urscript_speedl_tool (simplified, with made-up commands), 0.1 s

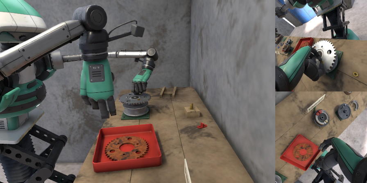R -91 191 485, -6 76 64, 6 65 -76, 39, tips 16 19 124, 24 74 125, 6 73 125, -10 40 66, -22 39 60. L -12 338 945, 1 100 0, 69 -1 73, 2, tips 17 -34 106, 18 -58 108, 7 -45 62, -10 -42 56, -22 -41 51. Base. Camera 1249, -2 32 95, 100 7 0

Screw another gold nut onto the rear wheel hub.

right: speedl(in_tool([0.000, 0.000, 0.000, 0.00, 0.00, 0.00]), a=5)
right: rq_move(151)
right: set_thumb([0.000, 0.000, 0.000])
right: set_index([0.000, 0.000, 0.000])
right: set_middle([0.000, 0.000, 0.000])
right: set_ring([0.000, 0.000, 0.000])
right: set_little([0.000, 0.000, 0.000])
left: speedl(in_tool([0.000, 0.000, 0.000, 0.00, 0.00, 0.00]), a=5)
left: rq_move(255)
left: set_thumb([0.000, 0.000, 0.000])
left: set_index([0.000, 0.000, 0.000])
left: set_middle([0.000, 0.000, 0.000])
left: set_ring([0.000, 0.000, 0.000])
left: set_little([0.000, 0.000, 0.000])
set_base([0.000, 0.000, 0.00])
